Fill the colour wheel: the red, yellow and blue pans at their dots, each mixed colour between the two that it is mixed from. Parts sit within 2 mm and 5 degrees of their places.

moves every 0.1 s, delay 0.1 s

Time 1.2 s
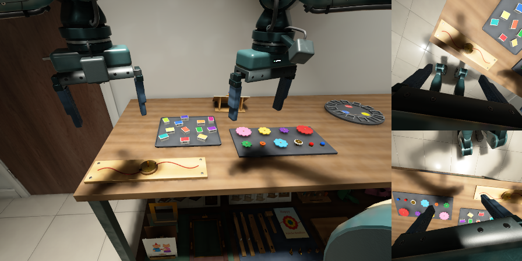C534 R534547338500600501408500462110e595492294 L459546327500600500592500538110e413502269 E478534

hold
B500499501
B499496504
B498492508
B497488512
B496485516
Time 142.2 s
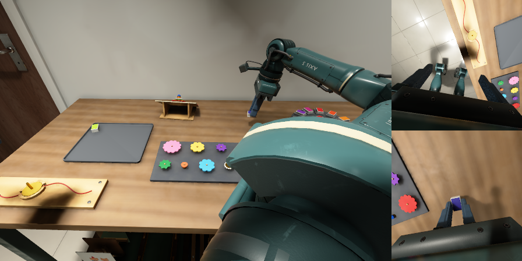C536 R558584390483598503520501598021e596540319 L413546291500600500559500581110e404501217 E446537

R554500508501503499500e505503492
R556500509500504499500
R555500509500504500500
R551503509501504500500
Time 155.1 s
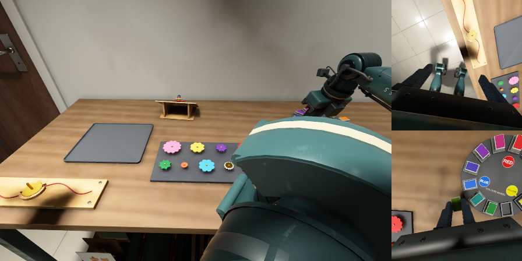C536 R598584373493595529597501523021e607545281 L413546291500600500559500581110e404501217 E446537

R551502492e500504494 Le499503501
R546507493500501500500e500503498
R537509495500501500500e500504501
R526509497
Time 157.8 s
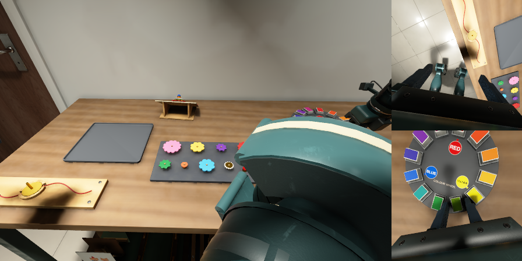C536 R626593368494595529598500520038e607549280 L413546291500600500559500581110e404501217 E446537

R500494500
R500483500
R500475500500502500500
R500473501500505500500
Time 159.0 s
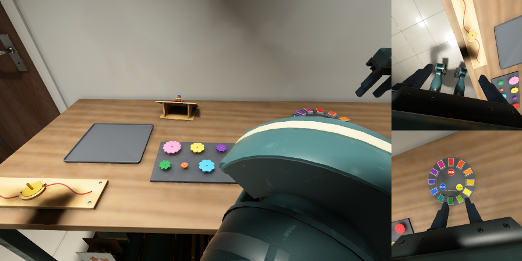C536 R626554371503595530599500489038e606528286 L413547291500600500559500581110e404501217 E446537

R500491501500503500500
hold
hold
R500500500
Re500504501
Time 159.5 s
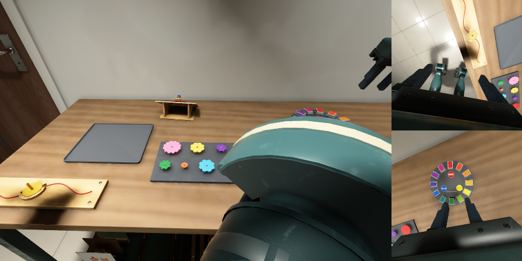C536 R626551371504595530599500486038e606526286 L413547291500600500559500581110e404501217 E446537

hold
hold
hold
hold
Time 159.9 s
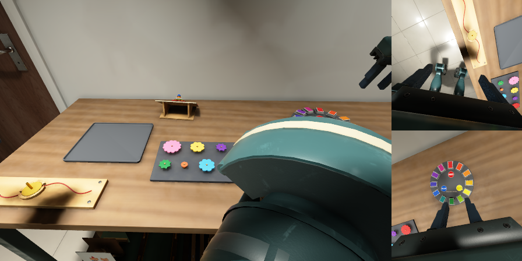C536 R626550371504595530599500486038e606527287 L413546291500600500559500581110e404501217 E446537

hold
hold
hold
hold
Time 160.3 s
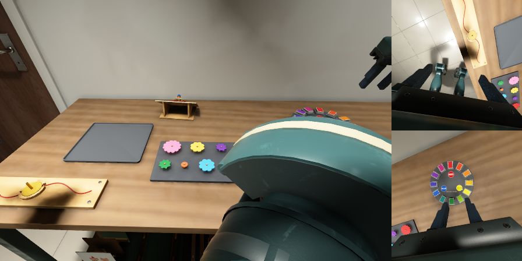C536 R626551371504595530599500486038e606527287 L413546291500600500559500581110e404501217 E446537

hold
hold
hold
hold
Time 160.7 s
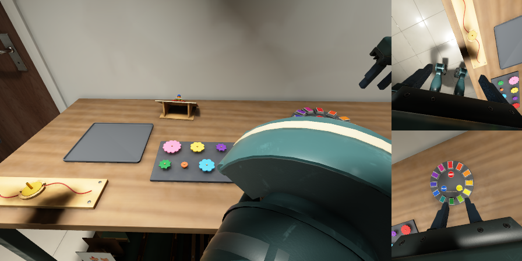C536 R626551371504595530599500486038e606527287 L413546291500600500559500581110e404501217 E446537

done
